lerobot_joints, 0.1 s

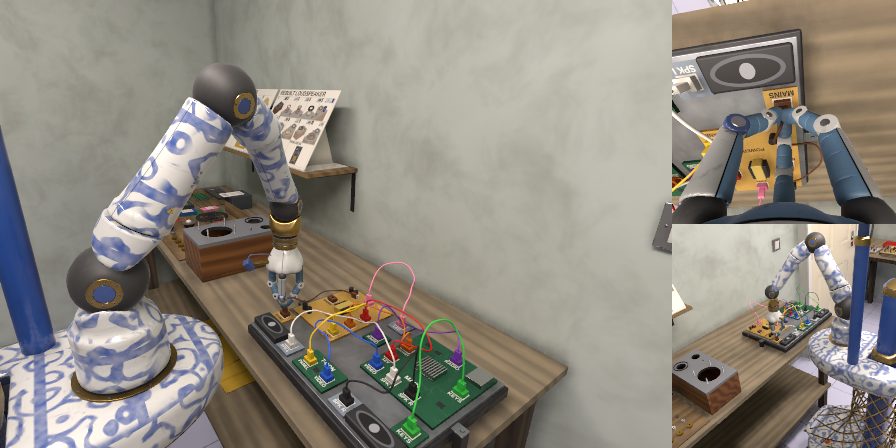R joints 16 30 37 121 -27 38 -13, 425 104 90, -3 1 -100, 62 79 -1, 0, tips 0 -9 147, 5 1 144, -6 4 146. Torso joints 563. Base. Camera 17 -637 588, 57 75 -33, 80 -60 2
{"j1.pos": 15.7, "j2.pos": 30.5, "j3.pos": 36.7, "j4.pos": 121.2, "j5.pos": -27.2, "j6.pos": 38.2, "j7.pos": -12.6, "grip.pos": 0, "thumb_x.pos": 0.0, "thumb_y.pos": -9.1, "thumb_z.pos": 146.6, "index_x.pos": 4.9, "index_y.pos": 0.9, "index_z.pos": 144.4, "middle_x.pos": -6.5, "middle_y.pos": 4.5, "middle_z.pos": 146.2, "t1.pos": 563.4, "forward.pos": 0.0, "left.pos": 0.0, "turn_left.pos": 0.0}

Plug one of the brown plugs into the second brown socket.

{"j1.pos": 16.2, "j2.pos": 30.0, "j3.pos": 37.0, "j4.pos": 121.4, "j5.pos": -26.7, "j6.pos": 38.3, "j7.pos": -13.1, "grip.pos": 0, "thumb_x.pos": 0.0, "thumb_y.pos": -7.8, "thumb_z.pos": 146.5, "index_x.pos": 2.0, "index_y.pos": -0.6, "index_z.pos": 143.7, "middle_x.pos": -1.5, "middle_y.pos": -1.5, "middle_z.pos": 143.2, "t1.pos": 563.1, "forward.pos": 0.0, "left.pos": 0.0, "turn_left.pos": 0.0}
